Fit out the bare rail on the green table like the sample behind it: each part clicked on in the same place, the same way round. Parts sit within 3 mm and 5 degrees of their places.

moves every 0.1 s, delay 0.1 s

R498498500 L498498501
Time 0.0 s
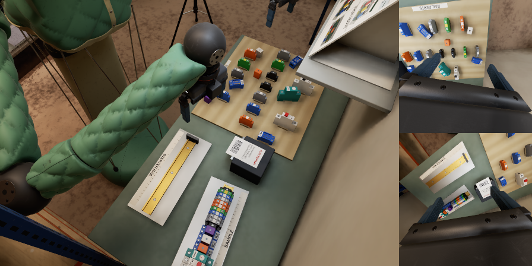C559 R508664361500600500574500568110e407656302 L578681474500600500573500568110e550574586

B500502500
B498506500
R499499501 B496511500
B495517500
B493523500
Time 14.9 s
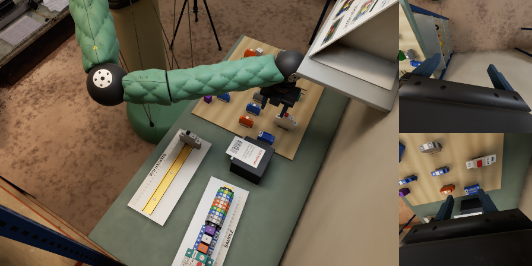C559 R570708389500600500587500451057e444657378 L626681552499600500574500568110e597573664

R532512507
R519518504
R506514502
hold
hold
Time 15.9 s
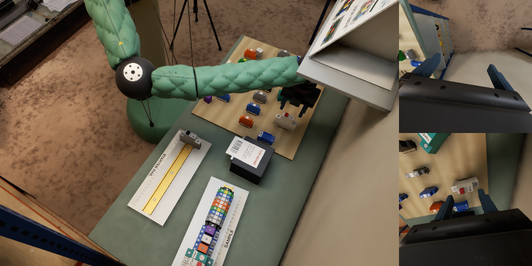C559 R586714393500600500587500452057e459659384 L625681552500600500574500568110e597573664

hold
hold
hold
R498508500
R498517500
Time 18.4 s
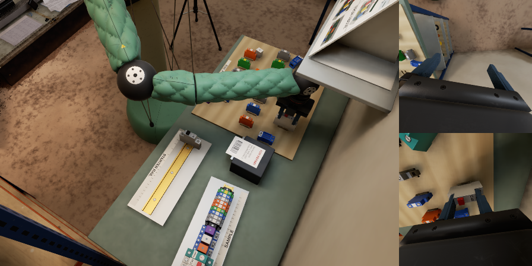C559 R585727392500600500587500451044e458664386 L625681552499600500574500568110e597573664

hold
R499488501
R496476500
R485468496
R471467493
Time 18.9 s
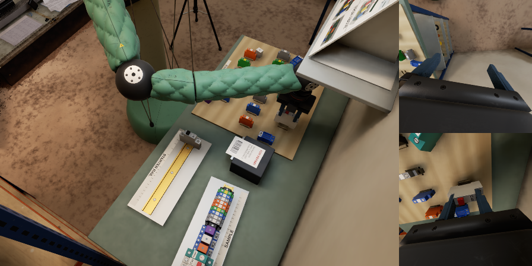C559 R585721392500600500587500452044e458662385 L625681552499600500574500568110e597573664

R457470489e468494485
R450477487e461497486
R446482486
R445484487
R445486487
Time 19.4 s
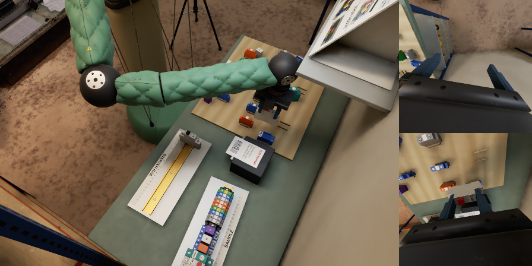C559 R561709386501600500587499452044e437657376 L625681552500600500574500568110e597573664

R445487486
R445488486
R444489486
R445489486
R445490486
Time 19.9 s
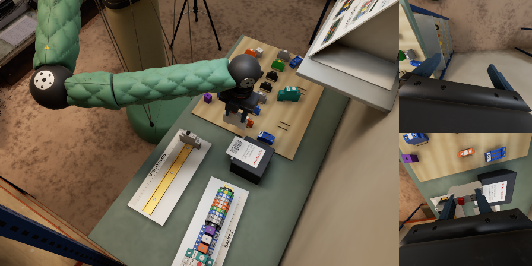C559 R532703378500600500587499452044e408652370 L625681552500600500574500568110e597573664

R444491486500499501500
R444493486
R446497486
R449502487
R461510490
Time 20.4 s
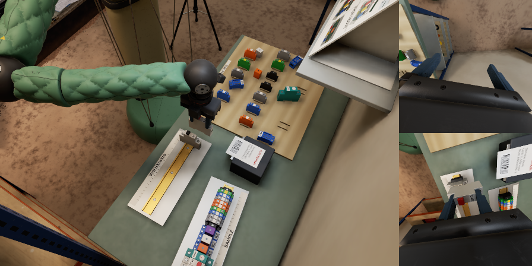C559 R501700370500600500588500452044e374644372 L625681552500600500574500568110e597573664

R475515494
R487512497
hold
hold
hold
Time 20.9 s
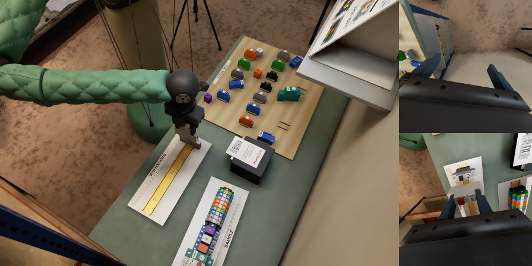C559 R494705368499600500588500452044e368644374 L625681552499600500574500568110e597574664

R499511501500500499500
R499525502
R499534502
R499535501
R499531501
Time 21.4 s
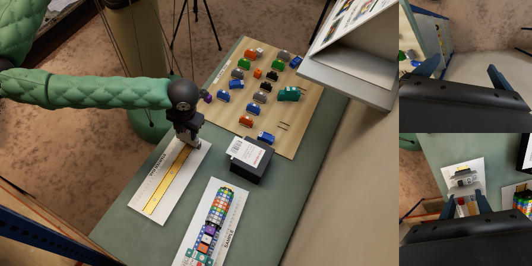C559 R495716368500600500588500452044e368648375 L625681552500600500574500568110e597574664

R500524501500501499500
R499516501
R498511500
R499511500
R499513500
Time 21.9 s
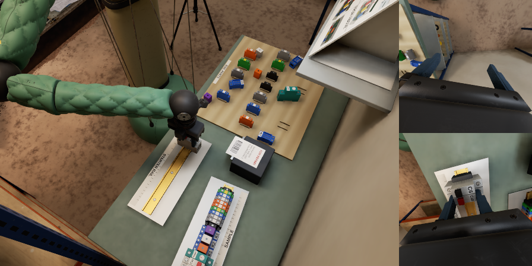C559 R495727369500600500588500452044e369652376 L625681552500600500574500568110e597573664

R499516500
R499517500
R499508500
R499498500
R499496500
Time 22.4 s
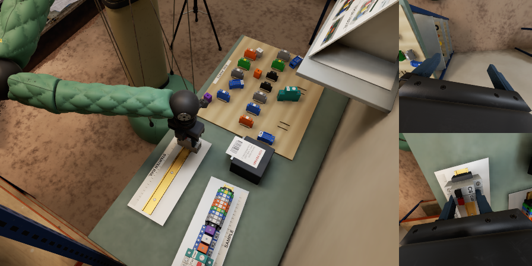C559 R495727369500600500588500452044e370653376 L625681552499600500574500568110e598576664

hold
hold
hold
R499496500500500500510
R499496500500500500507
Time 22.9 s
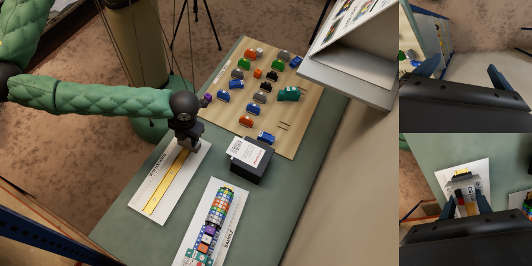C559 R495727369500600500588500452044e369653376 L625681552500600500574500568110e597574664

hold
hold
R498497501
R499484501
R501468501500501499500
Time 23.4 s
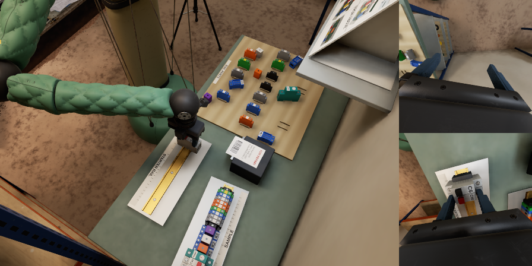C559 R495724369500600500588500452051e369651376 L625681552500600500574500568110e597574664

R505456503500505499500
R511454508500511500500
R526467515500521500500
R539484523501530500503
R546497526501535500500
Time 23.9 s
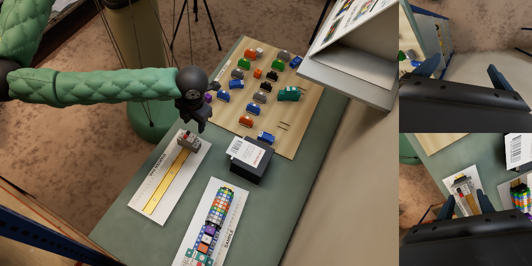C559 R503706374501600500574499433051e374649373 L625681552500600500574500568110e597574664

R548500527500537500500e555522498
R547502527500538500500e556523501
R545502526500537500500e554522504
R545503527500537499500
R546502527500537499500
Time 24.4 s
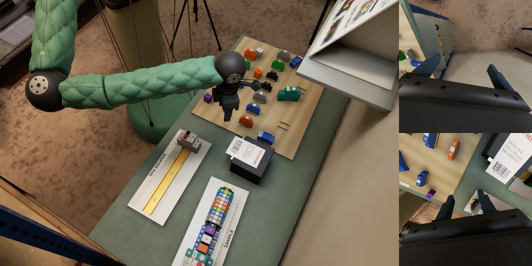C559 R529707388500600500515500401054e400660373 L626681552499600500574500568110e597573664

R547503528500537500500
R546502526500537500503
R547503527500537499500
R546503526500537499500
R546502527500538500500
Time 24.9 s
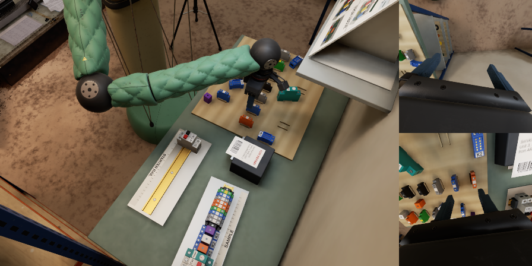C559 R558710404500600500442500418057e434673383 L626681552499600500574500568110e597573664

R546501527500538500500
R546502526500537499500e553502519
R546503527500537499500e553499520
R545501524499536500500
R541504524500533500500
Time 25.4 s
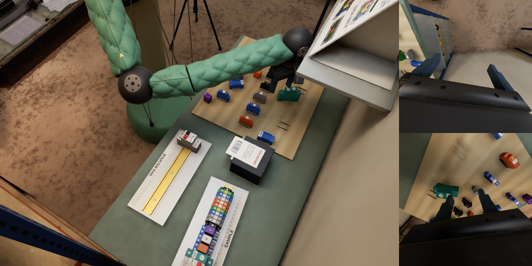C559 R583711418500600500403500474057e460677395 L625681552500600500574500568110e597573664

R533508520500527499500
R521512513500518499500
R509509506500509499500
R501502501
hold
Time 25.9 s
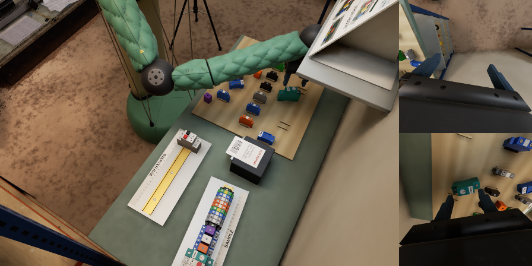C559 R594716425500600500400500503057e470681403 L625681552499600500574500568110e597573664

hold
R499511501
R499523501
R498526502499500501500
R498520501
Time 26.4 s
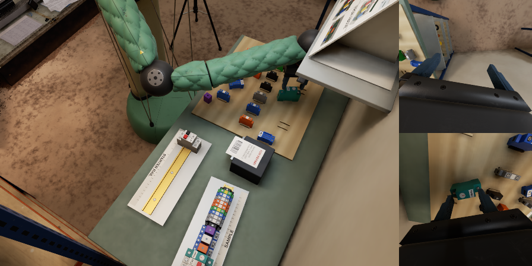C559 R594724425500600500400500503057e469683405 L625681552499600500574500568110e597573664

R498511501500499500500
R498503500
hold
R499498500500500499479
R499498500
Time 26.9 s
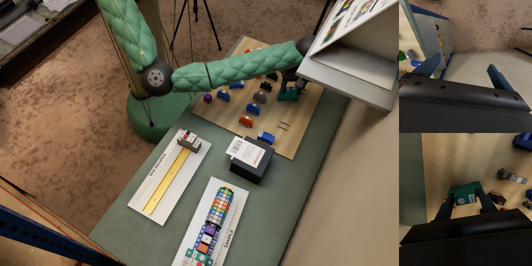C559 R594727425500600500400500502057e469684405 L625681552500600500574500568110e597573664

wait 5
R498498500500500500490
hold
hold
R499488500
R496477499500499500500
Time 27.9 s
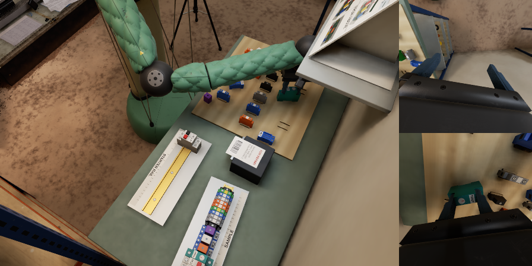C559 R594727425500600500400500502044e469684405 L625681552500600500574500568110e597573664

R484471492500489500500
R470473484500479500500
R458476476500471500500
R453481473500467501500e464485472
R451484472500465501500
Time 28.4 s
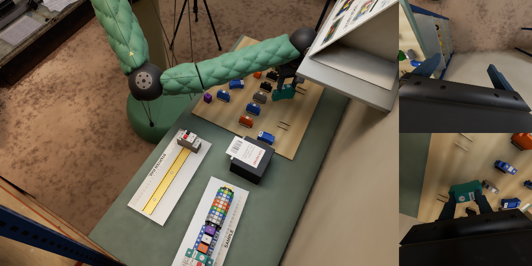C559 R581714417501600499405500469039e455676392 L625681552499600500574500568110e597573664

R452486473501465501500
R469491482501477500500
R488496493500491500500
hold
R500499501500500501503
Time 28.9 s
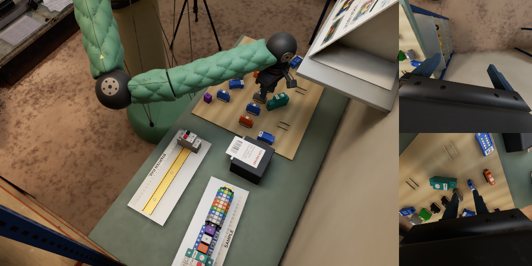C559 R565709408501600499425500434034e442671384 L625681552500600500574500568110e597573664

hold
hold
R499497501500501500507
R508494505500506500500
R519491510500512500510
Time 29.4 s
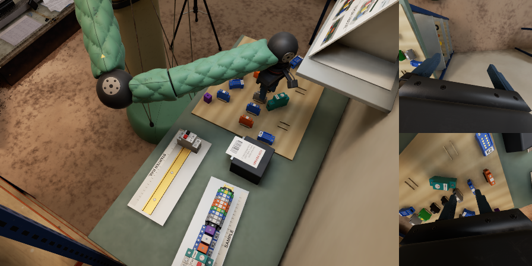C559 R566709408500600499425499434044e442671384 L625681552499600500574500568110e597573664

R526496515500517499500
R528504515500518499505
R524512514500516499500
R518514510500512500500
R508510505500507500500
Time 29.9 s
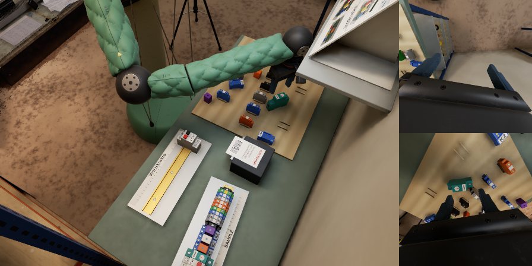C559 R579710415500600500410500457059e455674390 L626681552499600500574500568110e597573664

hold
R498498500500500499500
hold
R499500500
R500508500
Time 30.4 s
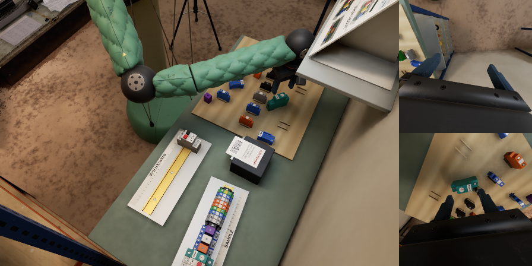C559 R581713416500600500407500463059e457676392 L625681552500600500574500568110e597573664

R500517501 L499499501
R499522501
R499524501
R499520500
R499515500
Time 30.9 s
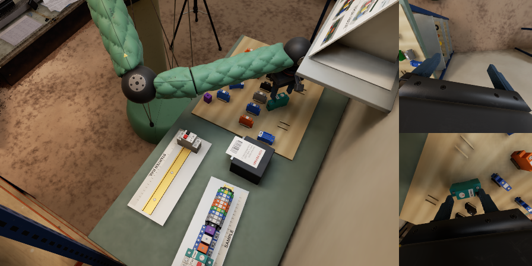C559 R582724416500600500407500463059e457680395 L625681552499600500574500568110e597573664

R499506500
hold
hold
R498499500500500500477
hold
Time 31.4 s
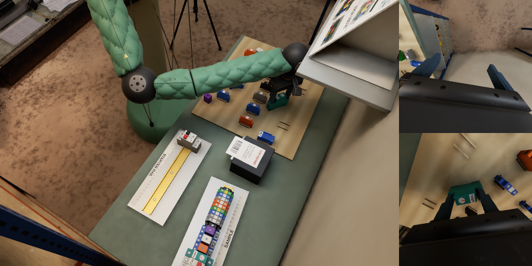C559 R582727416500600500407500463059e457680395 L625681552500600500574500568110e597573664

hold
hold
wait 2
R499498500500500499490
hold
R499498501500500500500
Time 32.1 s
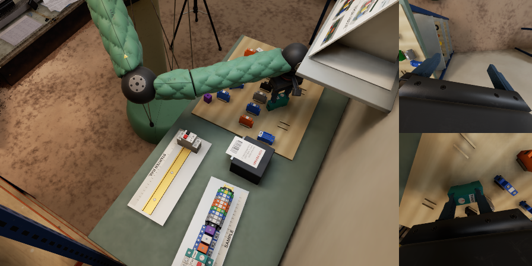C559 R582727416501600500407501463044e456680395 L625681552499600500574500568110e597573664

hold
hold
R498488500
R497476499500499500500
R493465496500496500500
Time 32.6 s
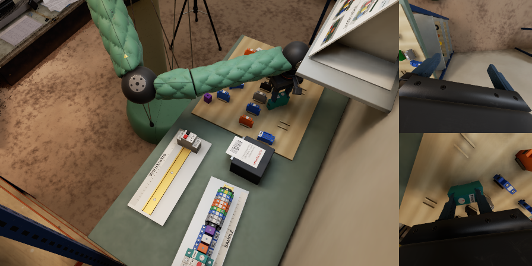C559 R582722416500600500407500462044e457679394 L625681552499600500574500568110e597573664

R486461493500491500500
R475463487500483500500
R465467480500476500500e476482480
R459476477500472500500
R456482476500470500500
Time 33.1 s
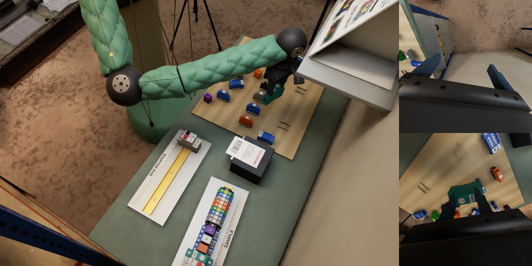C559 R568705408501600500426500433044e444669384 L625681552500600500574500568110e597573664

R455486474500468500500
R456490475501469501500
R455492475500468501500
R454493474500467500500
R454494474500467500500
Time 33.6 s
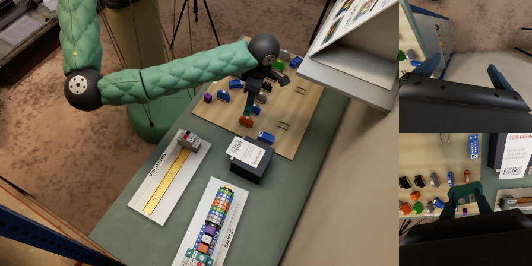C559 R545701394500600500476500403044e420659374 L625681552499600500574500568110e597573664

R453495474500467500500
R453495474500467500500
R453495474500467500500
R455496475500468500500
R454497473500467500500
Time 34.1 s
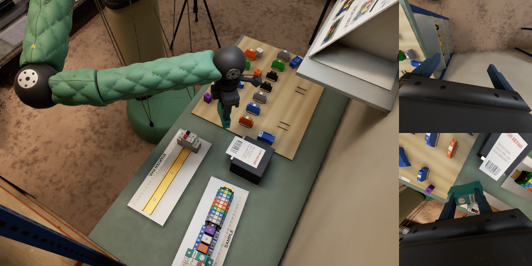C559 R523699382501600500530500405044e399651370 L625681552500600500574500568110e597573664

R454498474500467500500
R454500474500468501500
R456504475500469501500
R460509478500472500500
R469515483500478500500
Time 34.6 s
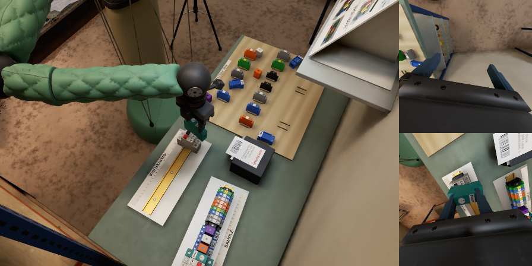C559 R498701366500600500581500442044e371641372 L625681552500600500574500568110e597573664

R481517490500487500500
R491511495499494500500
hold
hold
hold
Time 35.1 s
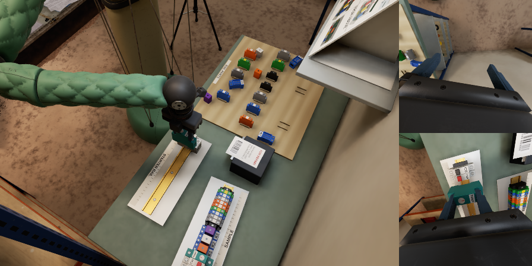C559 R493706363500600500588500452044e367641373 L625681552499600500574500568110e597574664

R498510502
R497523504
R497532504
R498532501
R499530501
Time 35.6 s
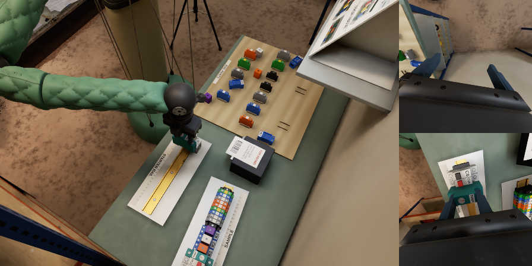C559 R492716365500600500588500452044e367644374 L625681552500600500574500568110e597574664

R499522501
R499516501
R499512500
R499511500
R499514500
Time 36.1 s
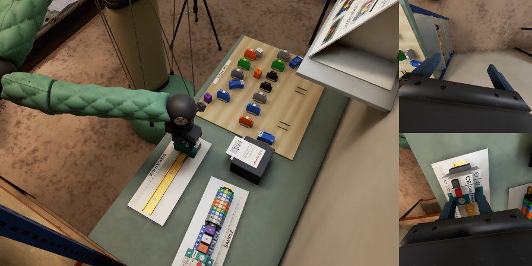C559 R493727365500600500588500452044e368649375 L625681552500600500574500568110e597573664

R499517500
hold
R499508500
R499499500
R499497501
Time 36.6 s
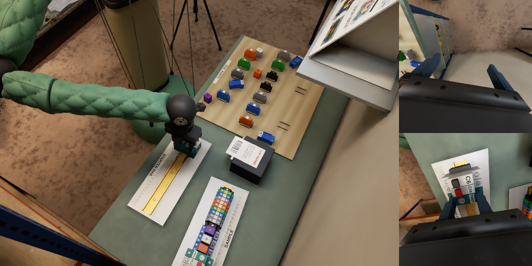C559 R493727365500600500588500452044e369650375 L625681552499600500574500568110e598575664

R499496501
hold
hold
R499496501500500500510
R499496501500500500507
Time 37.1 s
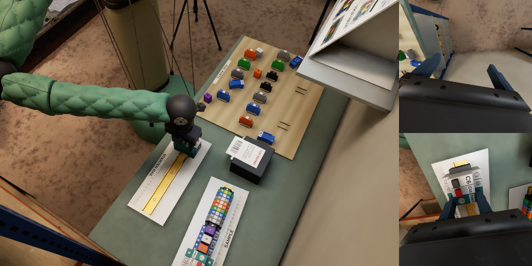C559 R493727365500600500588500452044e368649375 L625681552500600500574500568110e597573664

hold
hold
R499496500
R499485500
R501470502500501499500
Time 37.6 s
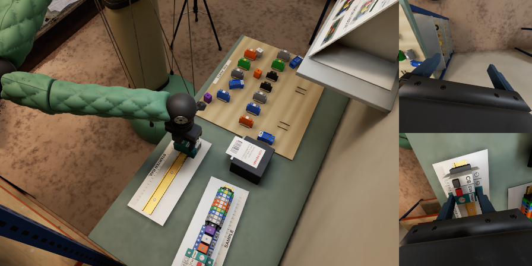C559 R493723365500600500588500452051e368648375 L625681552500600500574500568110e597573664

R507459507500504499500
R514460515500508500503e518492492
R525474524500512501500
R535491532501516500504
R538502536501518500500
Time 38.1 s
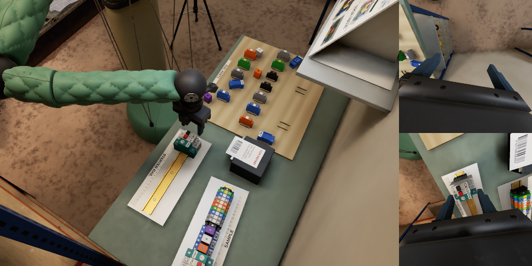C559 R502708373500600500580500440055e373645372 L625681552500600500574500568110e597574664

R538503536500519500500
R538503536500519500500
R537503536500519500503
R537503536500518500500
R538503537500518499500
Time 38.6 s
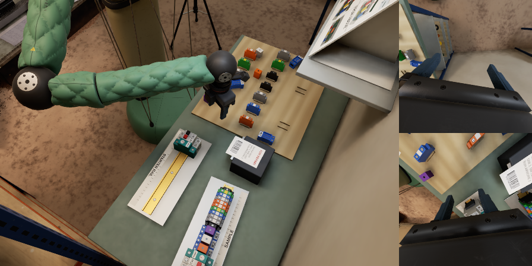C559 R523711392500600500554500416058e395656372 L625681552500600500574500568110e597573664

R537503535500518499500
R538503535500519500503
R538503535500519500500
R538503536500518500500
R538503535500518499500
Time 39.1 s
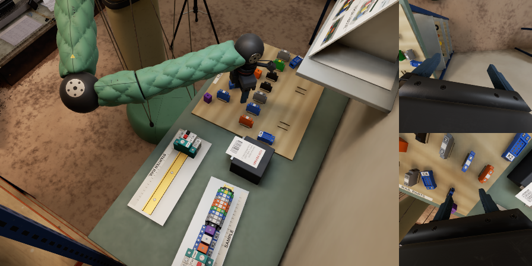C559 R544713412500600500522500402061e420666377 L626681552500600500574500568110e597573664

R537503535500518499503
R537503536500519500500
R537502536500519500500
R538502535500518499500
R538503535500518499503
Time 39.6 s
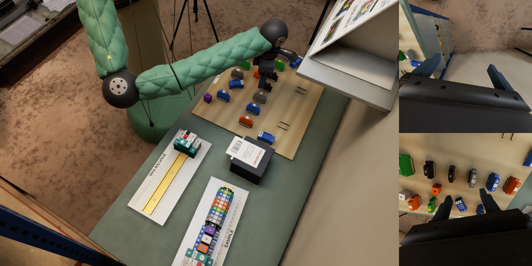C559 R565715431500600500488500401064e445675387 L625681552500600500574500568110e597573664

R538503536500518500500
R538503536500518500500
R538502536500519499500
R538502536500519499503
R538502536499518500500e545509539
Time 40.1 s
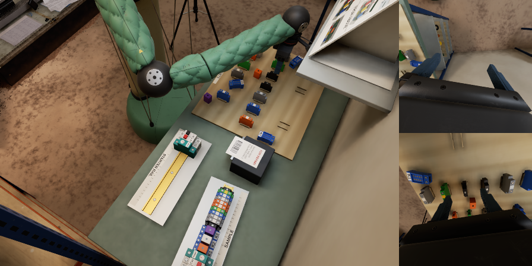C559 R588718453500600501451501413070e472681405 L625681552499600500574500568110e597573664

R538502536499518500500
R537503536500518499500
R534504532500517499500
R525509524500513499500
R516513517500509499503
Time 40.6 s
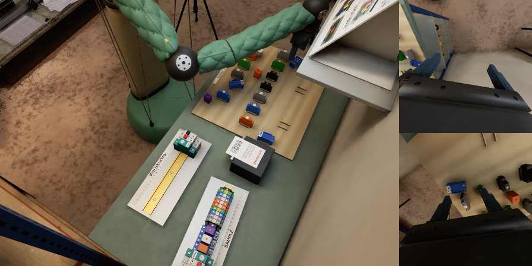C559 R606720469500600500428500430070e488684421 L626681552499600500574500568110e597574664

R507509508
hold
hold
hold
hold
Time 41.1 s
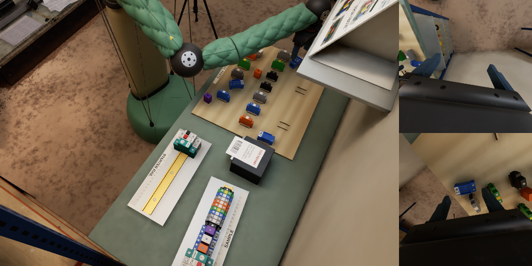C559 R610724472500600500425501434073e492685426 L625681552500600500574500568110e597574664

hold
R499507500
R499516500
R498522500
R499520500499501500500
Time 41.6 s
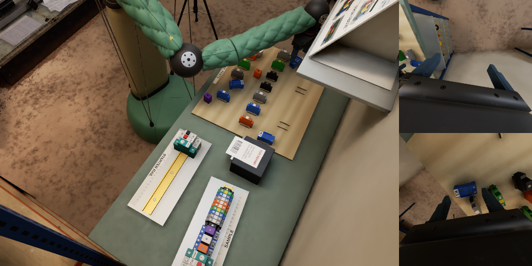C559 R610729472500600500425500434073e492686427 L625681552500600500574500568110e597574664

R498517500
R498513501500500500500
R498507500
hold
hold
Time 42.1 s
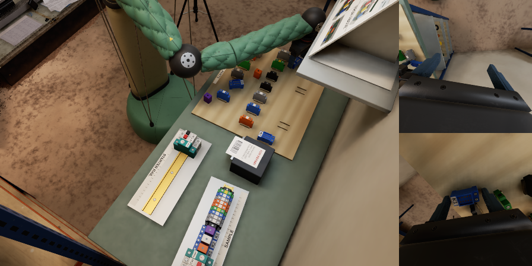C559 R610736472500600500424500435073e491688428 L625681552500600500574500568110e597574664

R499498500500500500476
R499498500
hold
hold
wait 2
R498487500500500500490e506498505
